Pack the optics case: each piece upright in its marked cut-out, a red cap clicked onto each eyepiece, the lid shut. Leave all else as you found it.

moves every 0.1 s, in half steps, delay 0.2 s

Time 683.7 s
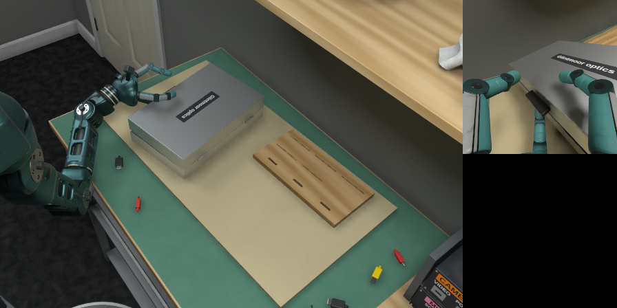C549 R456728522595517527508570429068t500458653i536521653m463521652e402737428

R498506501499500498500
R500504500499500498500
R500504500
R500504500497500499500
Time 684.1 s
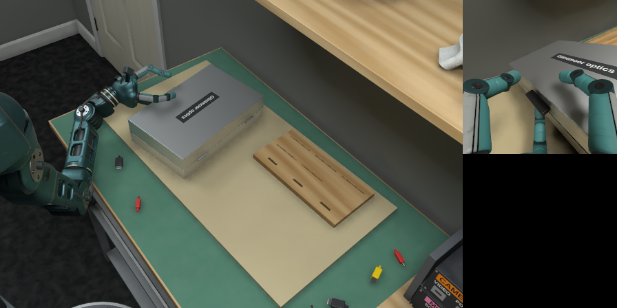C549 R456729522595516527509569428067t500458653i536521653m463521653e402737428

R500504500
R498504501499500498500
R498504501499500498500m502499499
R500504500498500496500m502499499
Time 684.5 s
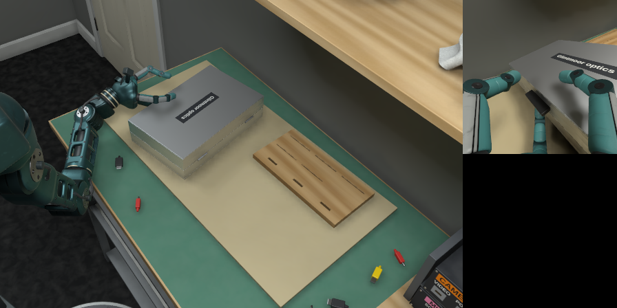C549 R456730522595515527509568427067t500458653i536521653m464521653e402737428

R500504500
R500506500497500499500
R498506501497500499500m499500501
hold
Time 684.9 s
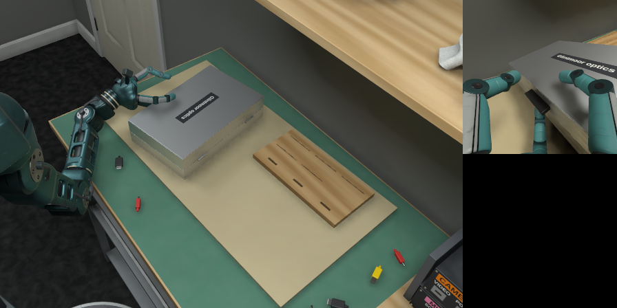C549 R456731522595514526511567426066t500458653i536521653m465520652e402737428

Rm498501501
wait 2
R503500497
R506500495
R511500491
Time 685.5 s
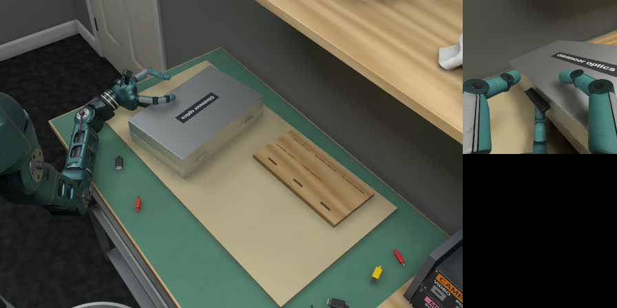C549 R456731522595514526511566426067t500458653i536521653m463521653e402737428

R518500486
R525500478
R535502469m501499500
R546504460m502499500
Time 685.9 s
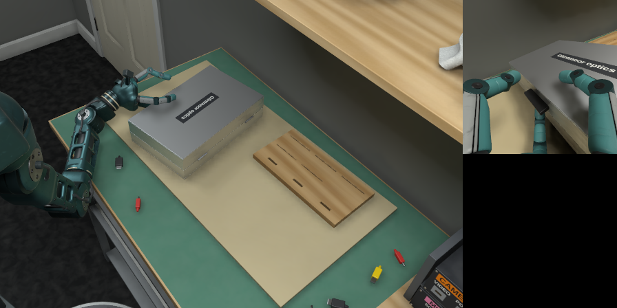C549 R456731522595515529512567427069t500458653i536521653m462522653e402738426

R557504451m503498500
R561504449m504498500
R558504453
R551504458m505497501
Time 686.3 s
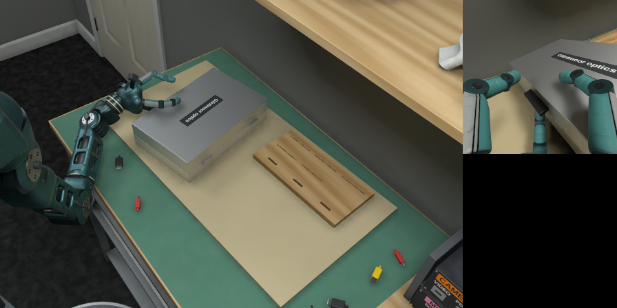C549 R462731517594515529511568428069t500458653i536521653m461523652e404740421

R547504462
R541504464m505497501
R538502468m505497501
R534502472
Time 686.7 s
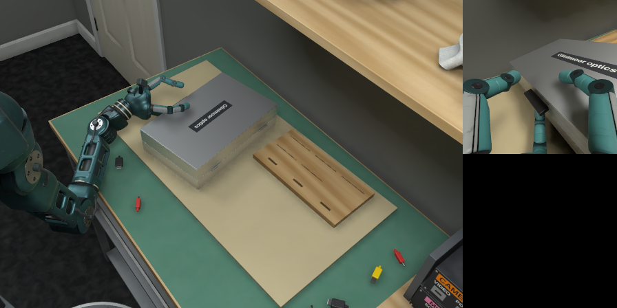C549 R467731512594515529511568428069t500458653i536521653m462522652e406742417

R529502476m506497501
hold
hold
R518502486m506497500
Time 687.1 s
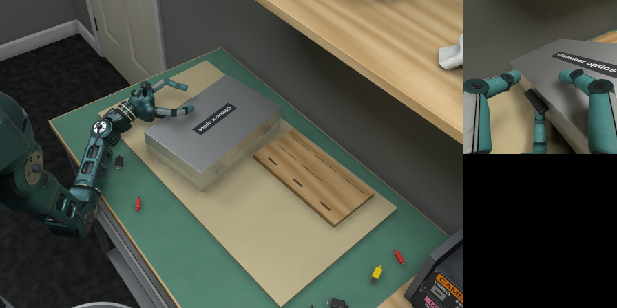C549 R469731510595515529511568427068t500458653i536521653m462522653e406742415

hold
R513502490
R502502499496504495500
R489500509m506497499
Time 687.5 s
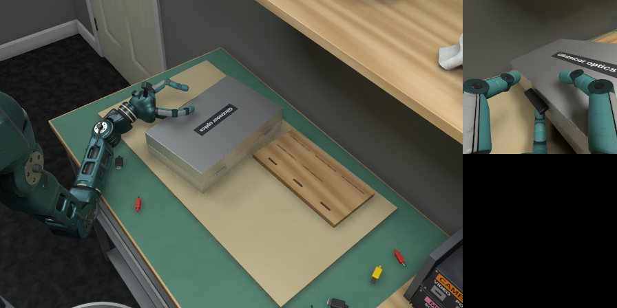C549 R470731510595515528511567427068t500458653i536521653m463521653e406742416

R477496517
R467490519m500500499
R458472508m497502500
R452452491500500500500m496502500
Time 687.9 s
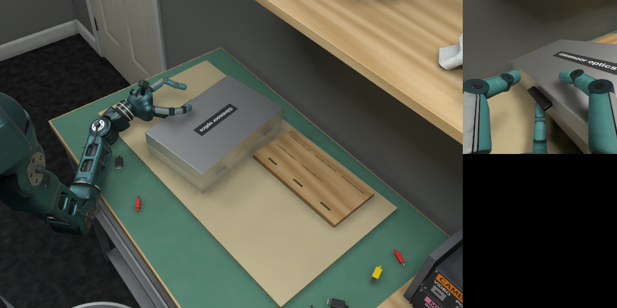C549 R466731512595514526511566426065t500458653i536521653m467519652e405741419

R451440474
R453436468
R461444471
R471458480
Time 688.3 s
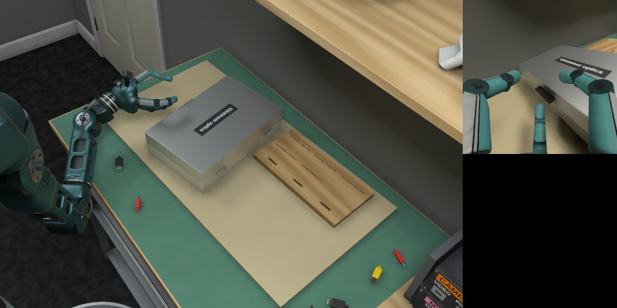C549 R456720508595514527511566426067t500458653i536521653m464521652e402742417

R484478489
hold
hold
hold
